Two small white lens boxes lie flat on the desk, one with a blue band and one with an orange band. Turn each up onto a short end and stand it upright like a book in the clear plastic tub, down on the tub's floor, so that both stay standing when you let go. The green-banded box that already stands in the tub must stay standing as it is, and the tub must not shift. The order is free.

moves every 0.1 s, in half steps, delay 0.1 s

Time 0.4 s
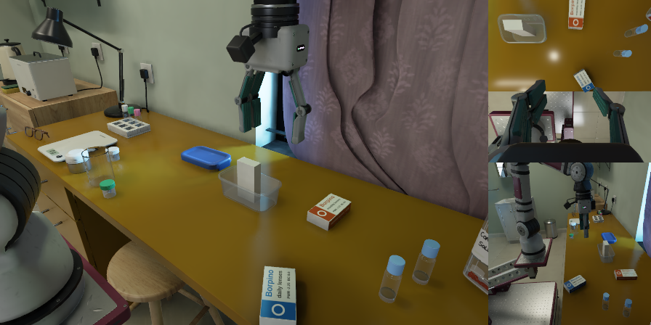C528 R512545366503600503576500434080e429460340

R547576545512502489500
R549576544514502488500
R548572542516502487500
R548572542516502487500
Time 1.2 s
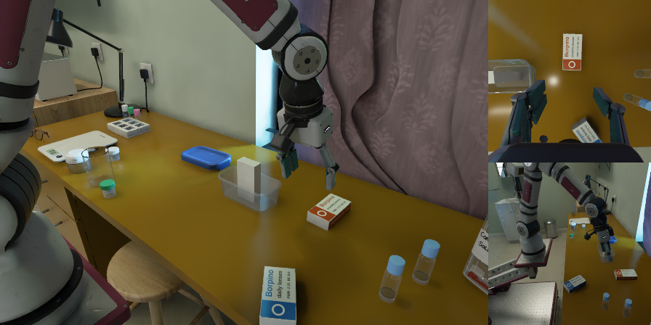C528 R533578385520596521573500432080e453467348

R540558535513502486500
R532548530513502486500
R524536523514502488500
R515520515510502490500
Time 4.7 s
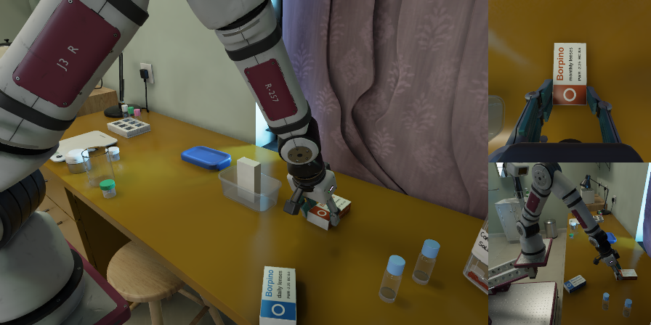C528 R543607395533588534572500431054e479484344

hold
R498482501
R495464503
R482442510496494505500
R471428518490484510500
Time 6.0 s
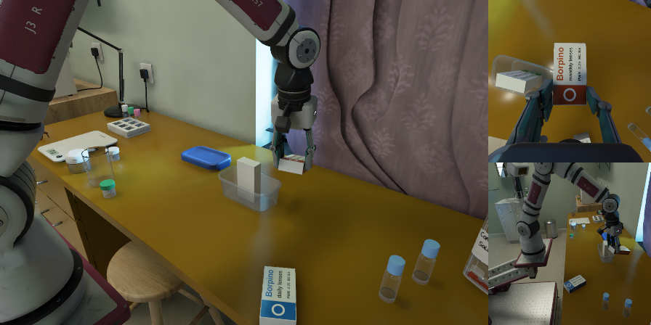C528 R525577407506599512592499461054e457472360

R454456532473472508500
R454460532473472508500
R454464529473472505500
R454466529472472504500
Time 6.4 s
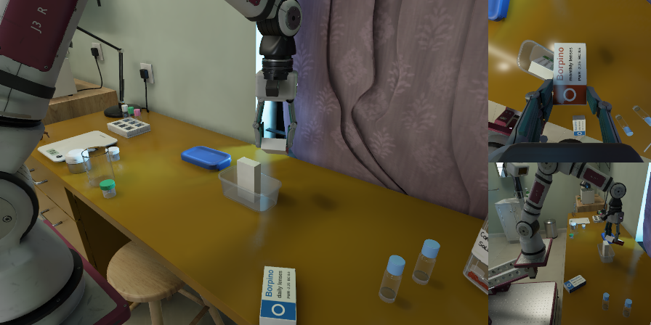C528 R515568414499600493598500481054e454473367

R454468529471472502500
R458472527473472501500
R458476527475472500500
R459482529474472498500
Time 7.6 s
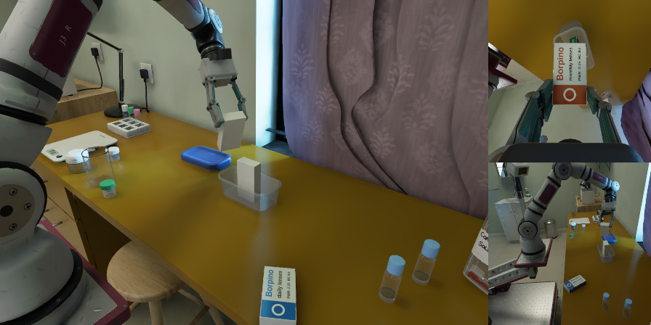C528 R491561431526578443591500542054e442482392

R491528505479472486500
R495526503478472485500
R498522501479472482500
R500516500482472483500
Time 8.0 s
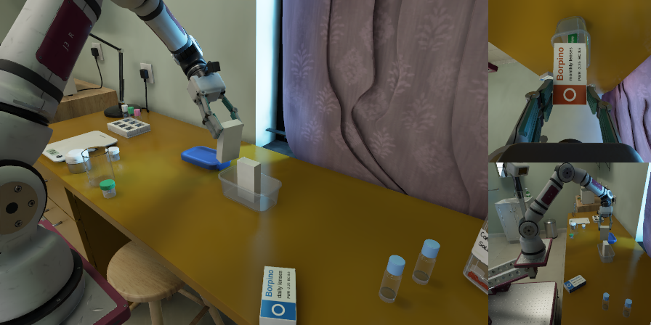C528 R488569433548562438579500562054e438486399

R502510499485476485500
R501504497489482488500
R499500498493490492500
hold
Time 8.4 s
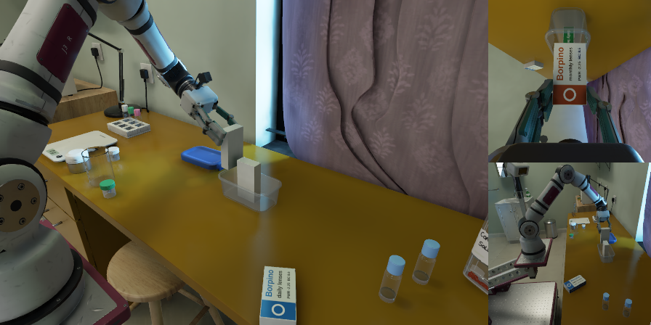C528 R489572433564549441568500574054e433488403

hold
hold
R505514488
R508534482
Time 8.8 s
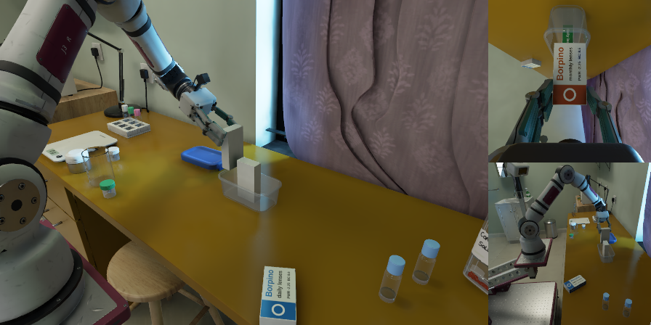C528 R489573433567546442565500576054e433488403

R508546482
R504548486501500502500
R500550491
R502526495
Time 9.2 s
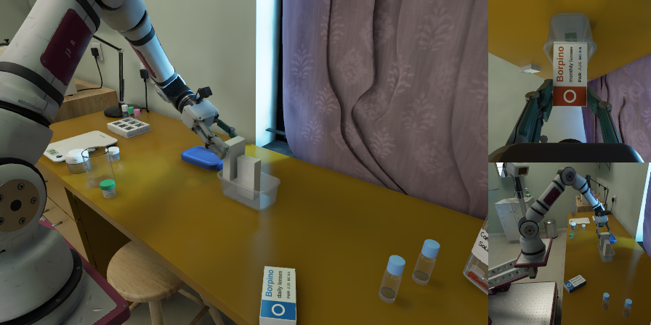C528 R490582430567546442565499576055e434492406

R501510497
R501500497
hold
hold
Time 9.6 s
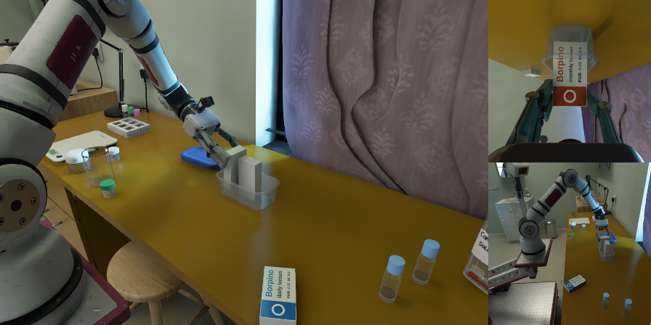C528 R491586430567547442565500576054e435494407

R497500499495496496500
R496506502493494492500
R495510503493494492500
R496514500494494494500
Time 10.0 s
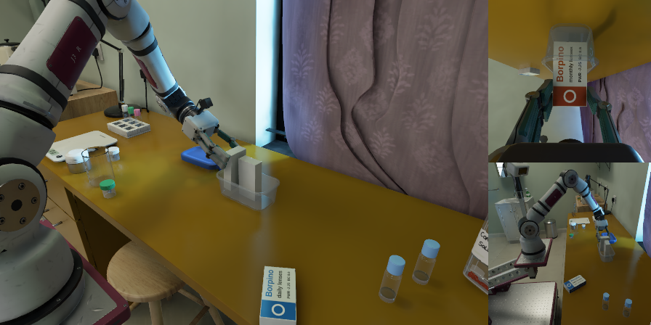C528 R490587430570543443564500577054e434495409

R497514499495496496500
R497510499
R497506499
R499502498
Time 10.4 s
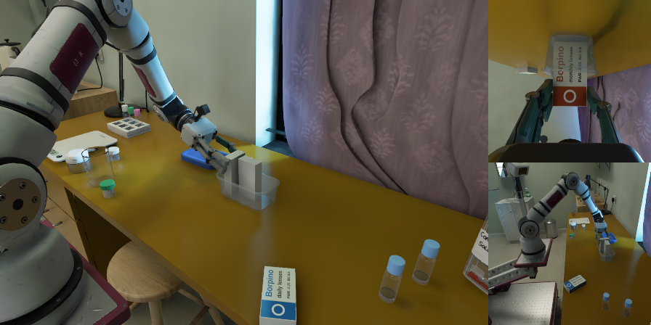C528 R490591431572539443561501579054e433499412

hold
R499498498500500500500
hold
hold
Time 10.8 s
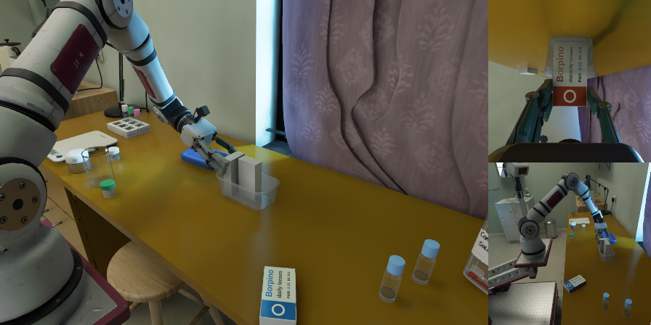C528 R490591431572539443561501579054e433499412

R501498497500500500519
hold
hold
hold
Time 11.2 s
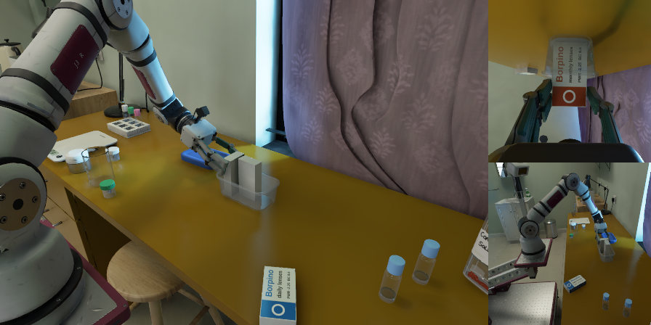C528 R490592431573538443561501579068e433499413

hold
hold
R491484505500500500506
R482468510
R472442504
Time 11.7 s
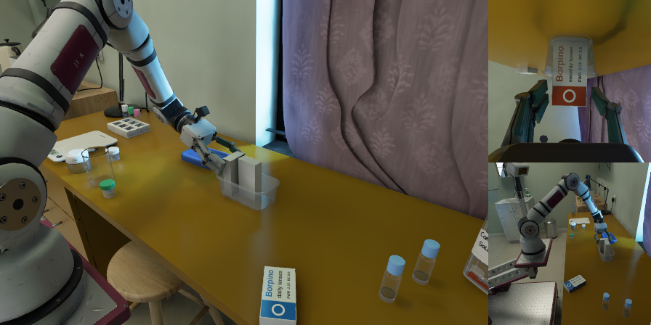C528 R489591431573538443562501579075e432499412

R470424491
R485434460
R505456429
R520478416
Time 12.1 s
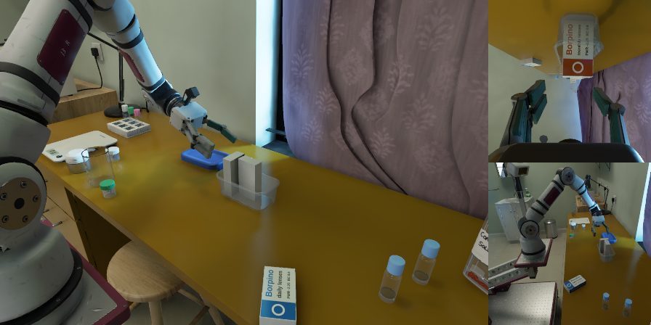C528 R484578428573539443561501579080e429489405

R527492412501502502500
R528502414503510505500
R529506416507518508500
R530510418509526509500
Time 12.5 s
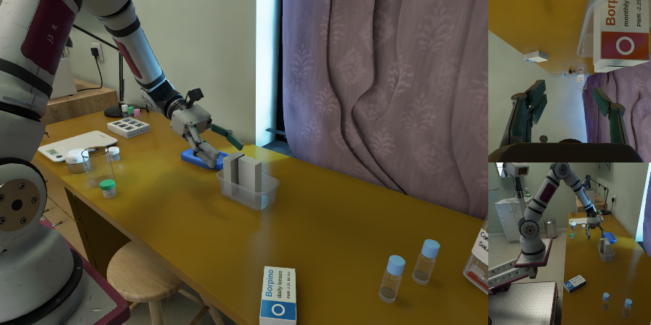C528 R490576410571540442563501577080e431481396

R529512420513532511500
R530514422514534513500
R530514425515534510500
R531518426515534510500
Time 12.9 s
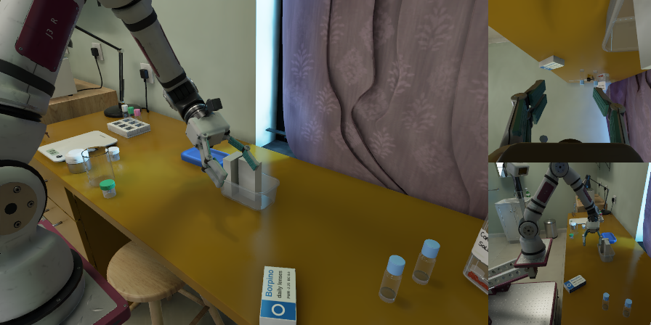C528 R496579392553551432579501562080e439478389

R531518426516534509500
R530518429517532507500
R529516432517532507500
R529518432517534507500
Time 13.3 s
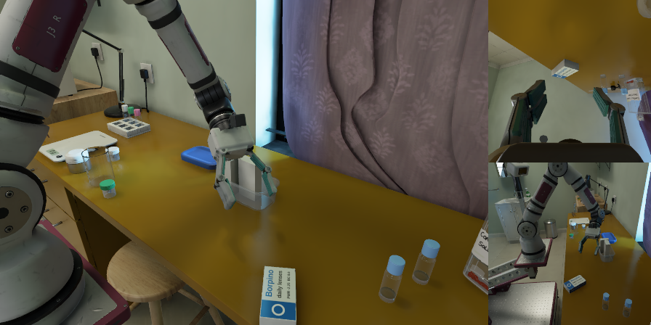C528 R503584377531562428592500540080e447477382

R528518435516532505500
R528520435517532502500
R526518438519532501500
R524516444519534501500
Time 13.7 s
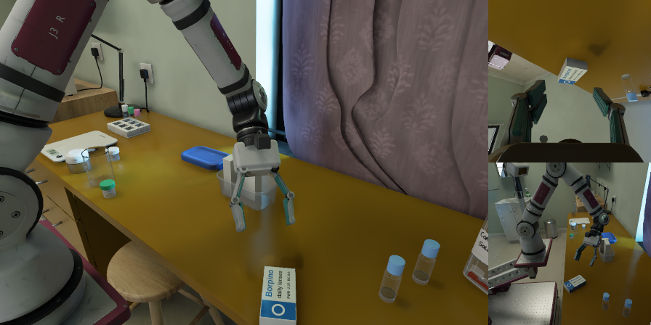C528 R510589362511572431599500516080e456477375

R521514455518532499500
R515510469515526499500
R507504480512520500500
R501500490507512501500
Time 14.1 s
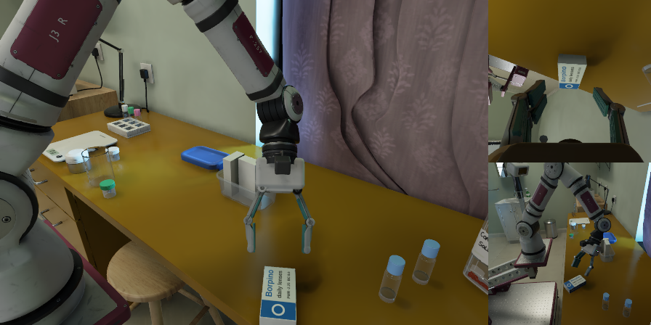C528 R515593353495580440600500492080e463478368

hold
hold
R499520498499500498500
R499544498
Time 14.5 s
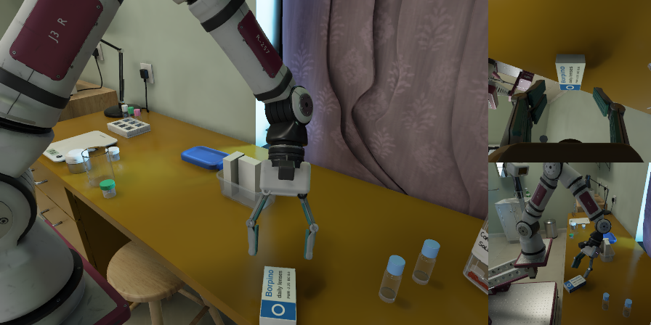C528 R515593351492582443599501487080e464478367

R499552498
R499546498
R499536498
R499524498
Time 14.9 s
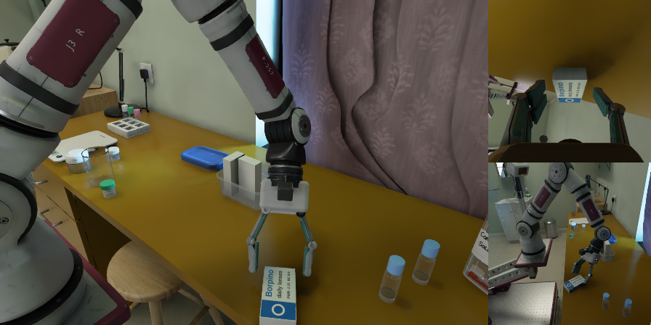C528 R515604351492582443599500487080e470484371

R499510498
hold
hold
R498496501500500500470
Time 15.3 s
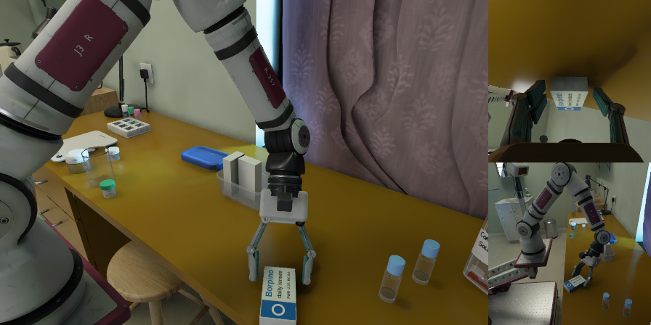C528 R515608351492582443599500487080e472486372

hold
hold
hold
hold
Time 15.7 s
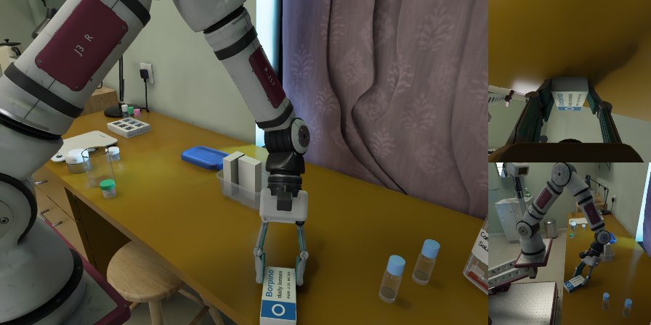C528 R515608351492582443599500487055e472486372

hold
R499498498502500499493
R499496498502500499504
hold
R499498498500500500500
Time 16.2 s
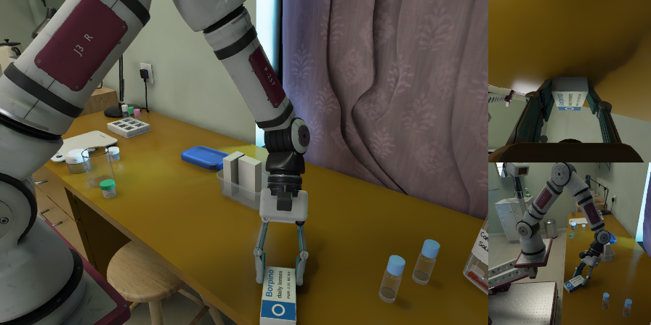C528 R515608351493582443599500487054e472486372

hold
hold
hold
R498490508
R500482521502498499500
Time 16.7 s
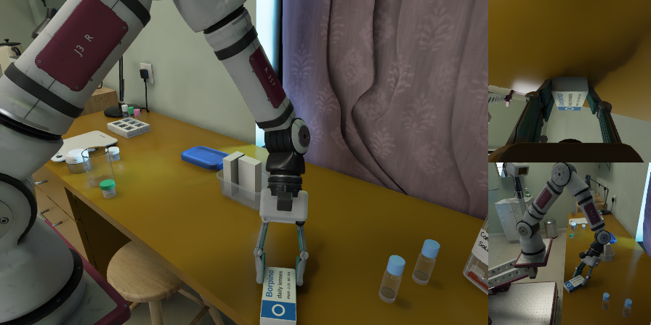C528 R515608351492582443599500487054e472486372

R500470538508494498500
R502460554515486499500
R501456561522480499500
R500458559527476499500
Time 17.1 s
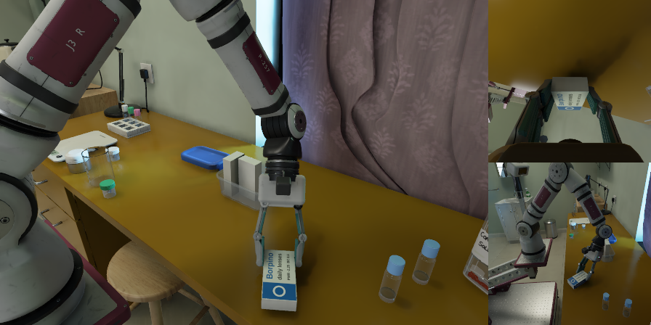C528 R516602359496585447600500492055e467482371

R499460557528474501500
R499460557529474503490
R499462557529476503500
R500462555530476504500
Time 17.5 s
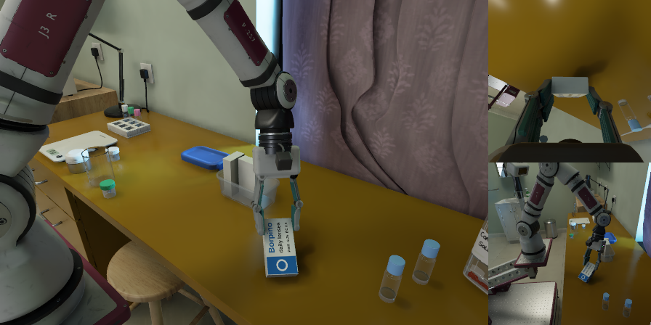C528 R516594372504594466599500512056e460474363

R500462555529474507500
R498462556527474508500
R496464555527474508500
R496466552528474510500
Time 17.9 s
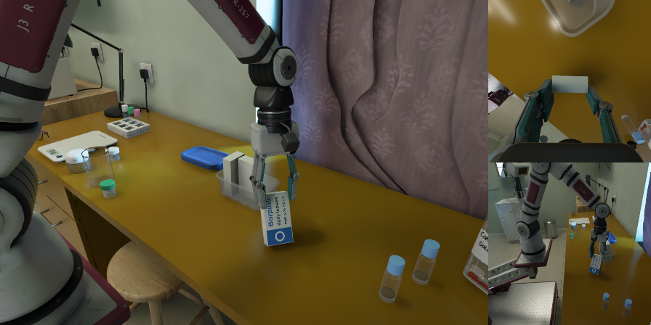C528 R515586385504599487595500531055e456470356

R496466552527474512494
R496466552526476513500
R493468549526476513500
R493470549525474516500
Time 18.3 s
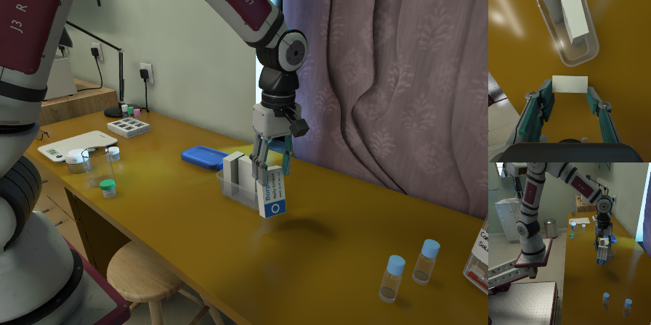C528 R515579397496600506587500549054e457470351

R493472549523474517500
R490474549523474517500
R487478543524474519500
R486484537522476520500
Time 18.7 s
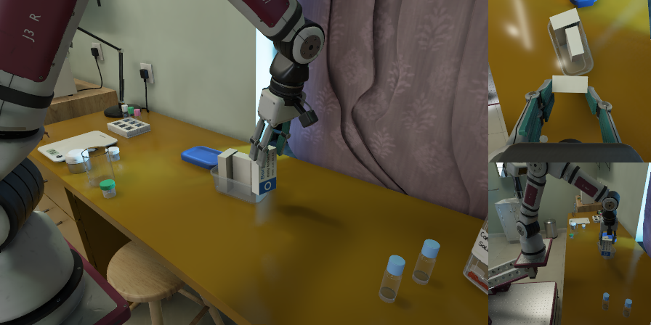C528 R513574408482596521576500565054e463473348

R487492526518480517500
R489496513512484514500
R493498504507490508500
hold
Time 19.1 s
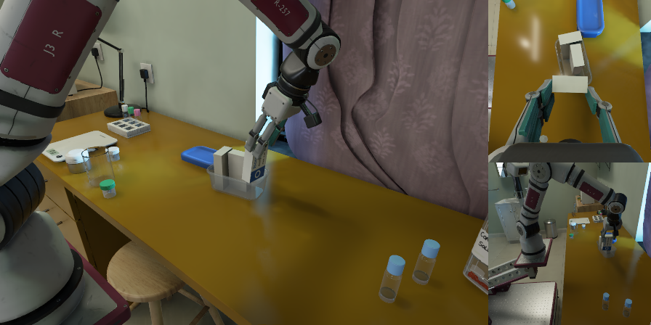C528 R510572414466589529564500577054e471477347

hold
R499494514499490494500
R497490529495480487500
R494490535493478483500
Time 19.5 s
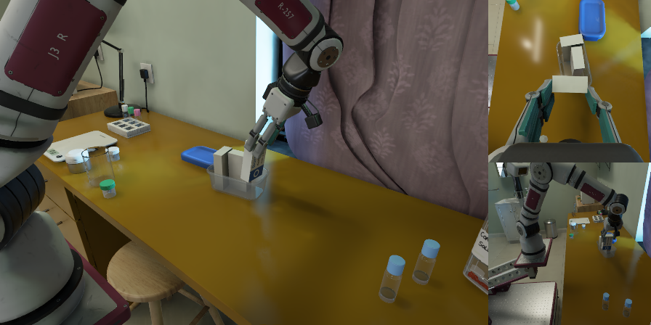C528 R510572415465589528561499579054e472478347

R495490532495478482500
R496492525498482488500
R497494515498490492500
R498496505498496496500
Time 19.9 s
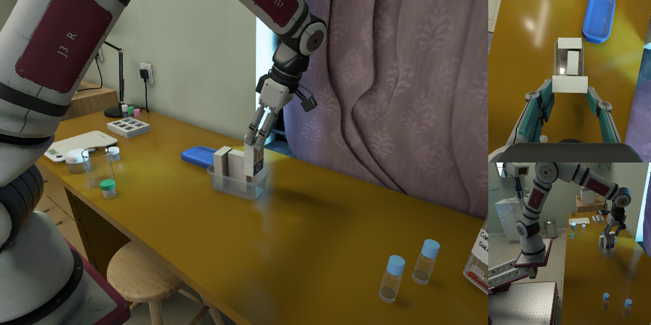C528 R510571422471594519547496588054e471478353

hold
hold
R496510497
R495524498
